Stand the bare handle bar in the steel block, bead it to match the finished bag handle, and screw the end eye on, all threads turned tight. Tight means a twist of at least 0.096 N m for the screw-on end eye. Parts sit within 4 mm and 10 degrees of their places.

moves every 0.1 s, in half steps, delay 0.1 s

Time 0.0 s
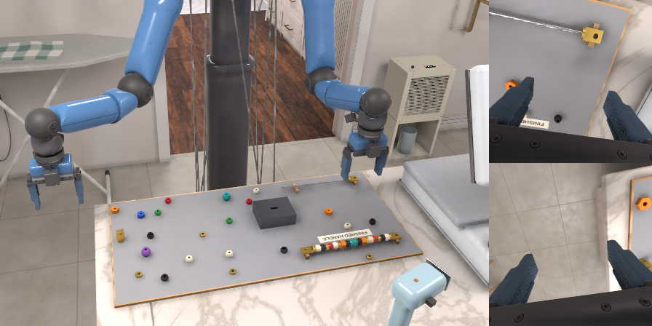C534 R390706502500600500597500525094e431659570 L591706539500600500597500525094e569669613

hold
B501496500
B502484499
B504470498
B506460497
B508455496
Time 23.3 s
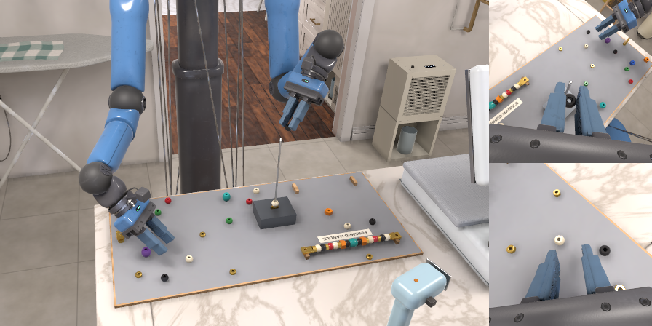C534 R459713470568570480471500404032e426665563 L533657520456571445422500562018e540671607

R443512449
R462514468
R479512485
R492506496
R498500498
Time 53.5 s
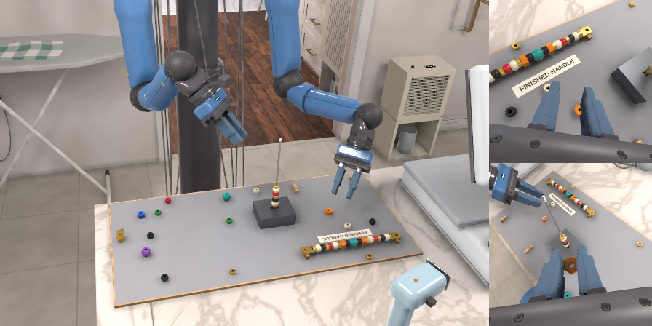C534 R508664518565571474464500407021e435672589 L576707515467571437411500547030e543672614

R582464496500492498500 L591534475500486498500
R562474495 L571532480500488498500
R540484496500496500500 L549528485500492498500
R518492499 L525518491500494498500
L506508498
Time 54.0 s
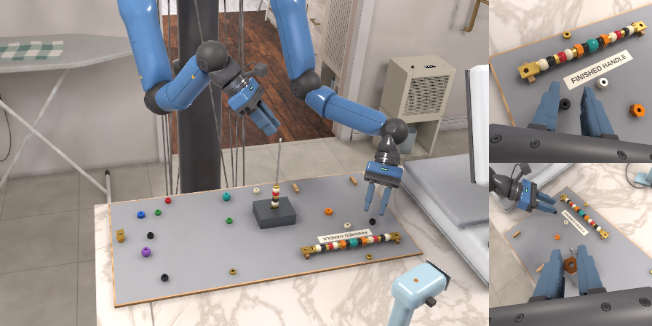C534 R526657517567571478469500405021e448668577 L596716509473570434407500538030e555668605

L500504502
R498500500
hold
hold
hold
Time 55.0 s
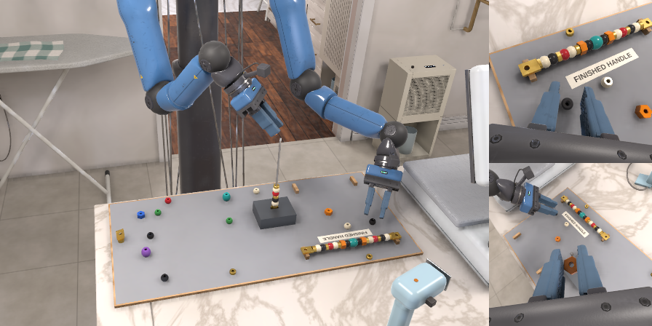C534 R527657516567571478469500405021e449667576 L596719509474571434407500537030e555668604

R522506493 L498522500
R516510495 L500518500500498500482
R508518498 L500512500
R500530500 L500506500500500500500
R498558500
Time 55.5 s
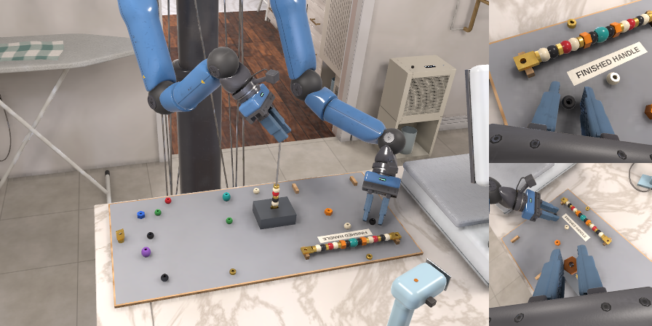C534 R532661515567571478469500405021e450667576 L596724509474571434407500536030e555667604

R500582500
R500596500
R498598500
R498590500
R500576502500500500516 L498496502
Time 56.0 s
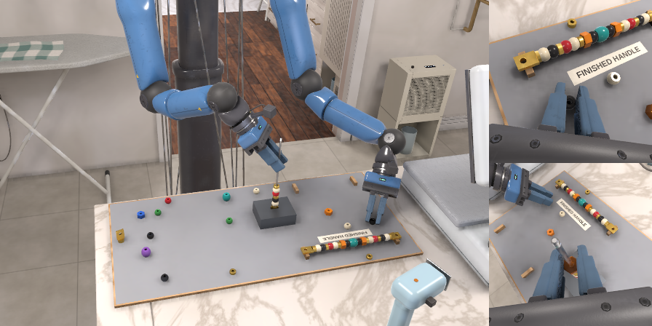C534 R532685515567571479469500405021e443670583 L596724509474571434407500536017e556667603

R500550502 L496486502500502500500
R498526500 L492472502
R498512500 L478448505500506500500
L461428510500508500500
L447418513500508500500
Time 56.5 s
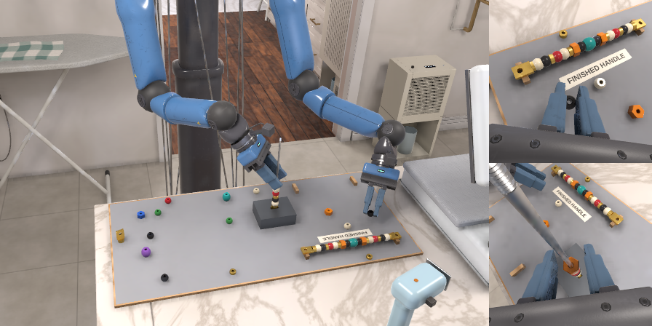C534 R532695515567571479469501405037e441671586 L592715509473571435408501539017e554668605

L435416517500510502500
L429418516500512502500
R498498500 L427420516500512502500
R490498503 L423422516500510502500
R477500509 L421424516500510502500
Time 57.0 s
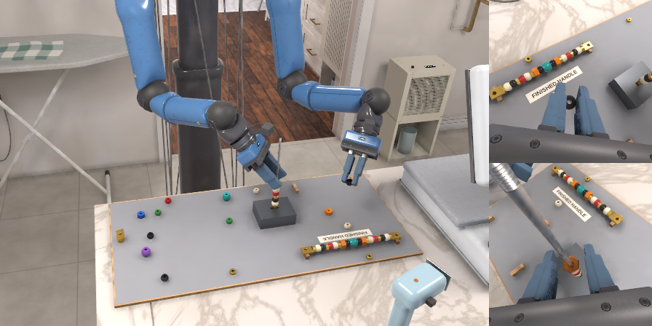C534 R531695515567571479469500405037e441671586 L574692514467571438412501547017e546671611

R457502516 L419426516500512502500
R439504525 L417426516500512500500
R428518534 L417426516500510500500
R424534542498498498500 L415428513500510502500
R425548546 L413432509500512502500
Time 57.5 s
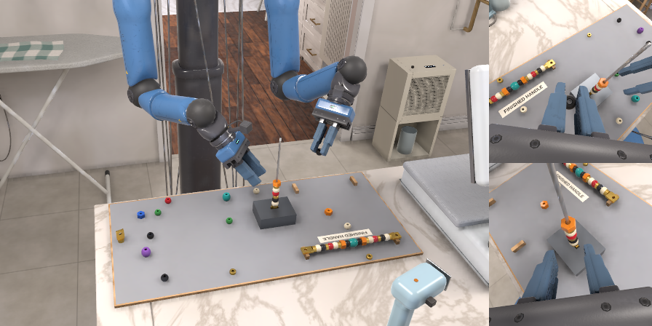C534 R516698522567571479469500405037e432673595 L551672518462571441416501555017e541672613

R429558548500498500500 L416436505500512502500
R440562543 L428446498500508502500
R452558535500498500500 L442460493500506500500
R471546522 L462478492500506500500
R485534511 L480490491
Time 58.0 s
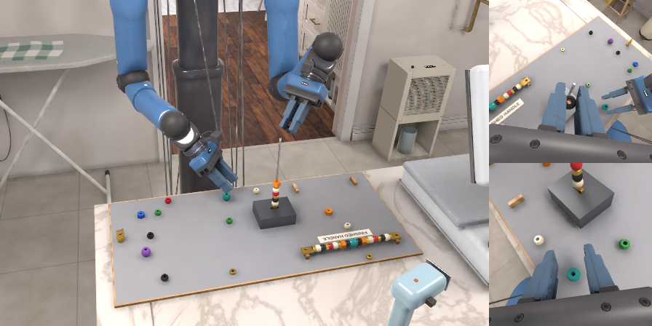C534 R499713533568570480471500404037e421672614 L532657519457571444421501561017e539671607

R496518504
hold
hold
R500498502
R500500502 L498500500
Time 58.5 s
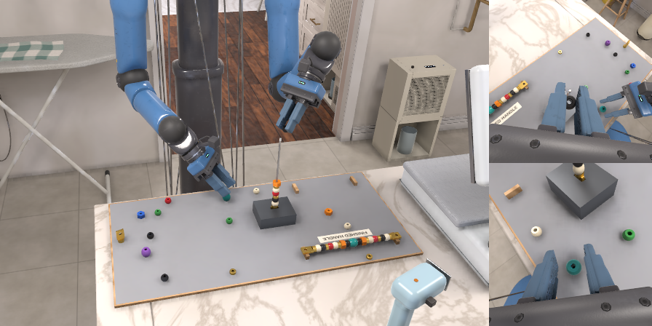C534 R498717534568570480471500404037e420672616 L530657518456571444422500562017e539670605

R500510500 L492502494
R500520500500498502500 L489504487
R500526500 L487508481
R500528500500500500480 L485512481
R500520500500500500500 L491520489
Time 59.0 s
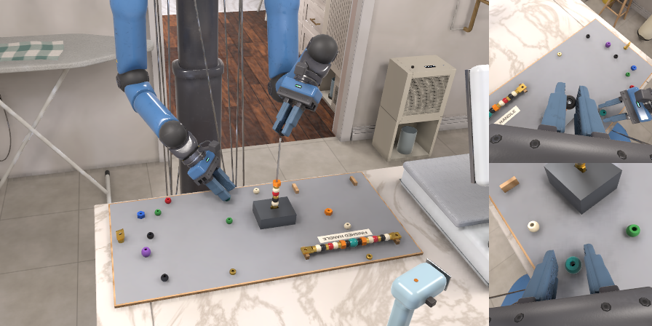C534 R498721534568571480472500404037e420672615 L528658515456571445422500562017e539670605

R500510500 L496532498
L500558502
L500582502
L500596502
L500596500
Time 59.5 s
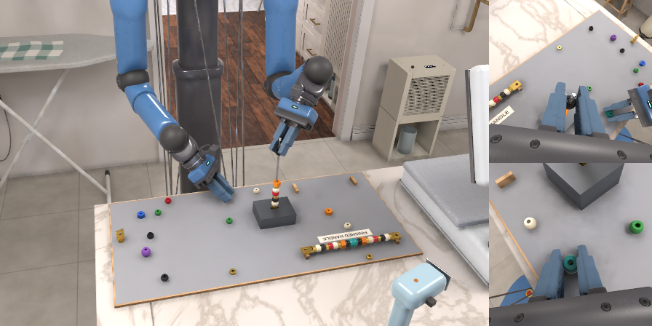C534 R498724534568571480472500404021e420672615 L527674514456571445422500562017e536672612

L502582500
R500498500 L502564500500500500515
R500486500 L500538502
R502470498 L500516502
R508444494
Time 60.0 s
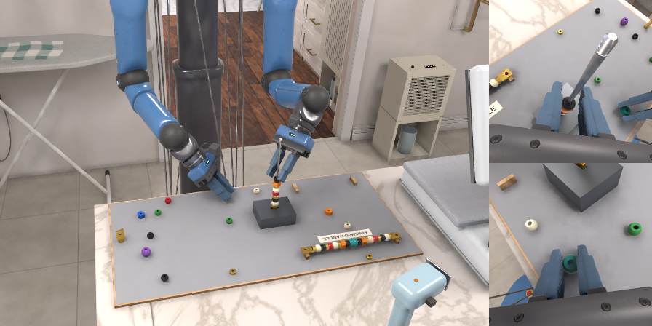C534 R498721534568571480472500404021e420672615 L527692514456571445422500562031e534673620

R515420491 L500500500
R521406485500502500500
R527400479
R531400478 L500500500
R535400476500500500500
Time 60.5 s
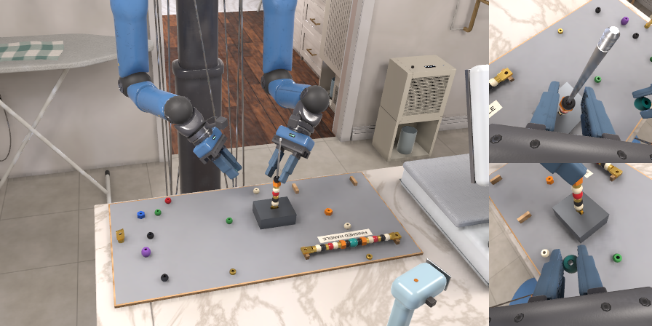C534 R504698530567571479471500404021e423673610 L527692514456571445422500562032e534673621

R537402476 L506500508
R539402474500502500500 L515500521
R543404474 L530502536
R546408472 L546504543500500500505
R548416473 L564518536
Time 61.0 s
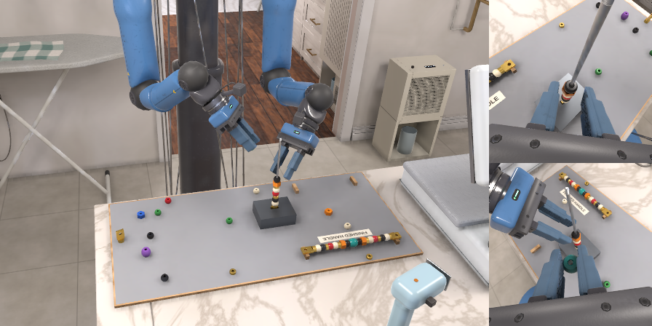C534 R515670523567571479470500405021e435673592 L532693519456571445422500562032e534673624

R547430475500502500500 L579534520500502500500
R541454480 L586548503
R531476486 L589556491500502500500
R517490491 L585560487
L577562486502502498500
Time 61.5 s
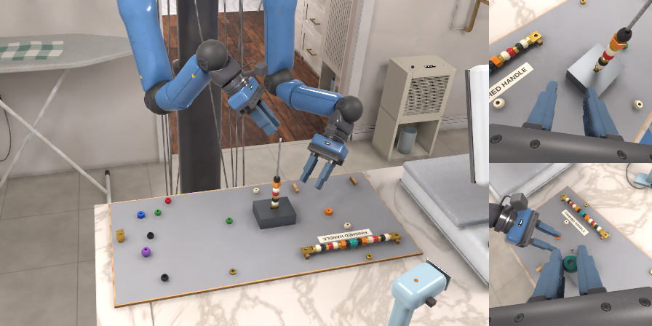C534 R526657517567571478469500405021e448668577 L555704522454570445423500564037e536673621

L557556487
L536544492
L518528497500500500500
L506514498
L502504500500500498500
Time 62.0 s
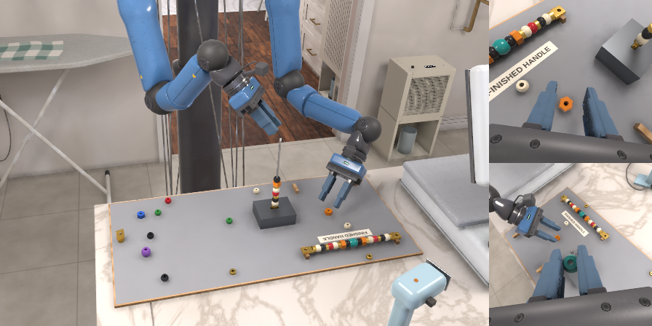C534 R526657517567571478469500405021e448668576 L566717519454570446424499565037e543672614

hold
hold
hold
R510502499
R520504495
R525508491
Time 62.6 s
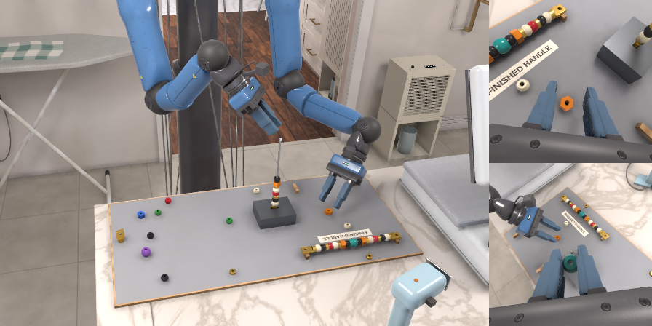C534 R526657517567571478469500405021e449667576 L566717520454571446424500565037e543672613

R525514491
R514520495
R504532498
R500558500
R498582502
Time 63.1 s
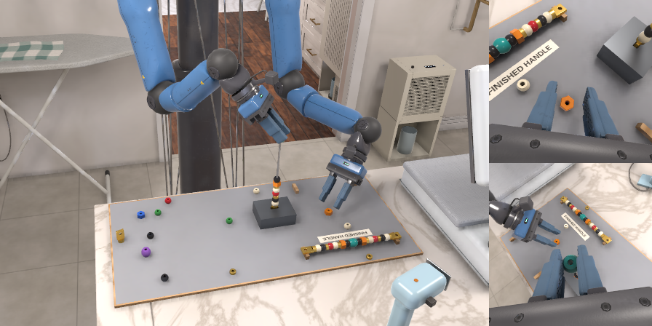C534 R531662515567571478469500405021e449667577 L566717519454571446424500565037e543672613

R498592502
R498590500500500500516
R500572500
R500550500
R500526502
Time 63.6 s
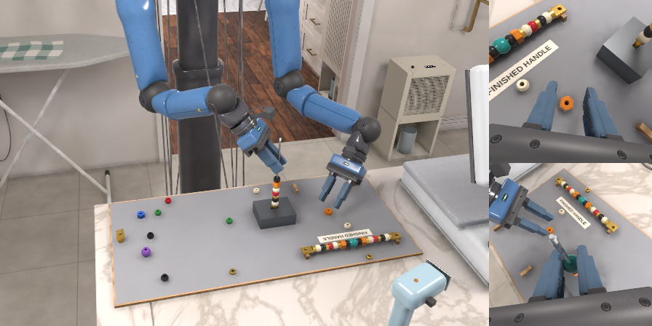C534 R531685515567571478469500405022e443671584 L566717520454571446424500565037e543672614

hold
R500500500
hold
hold
R498500502
R488500505
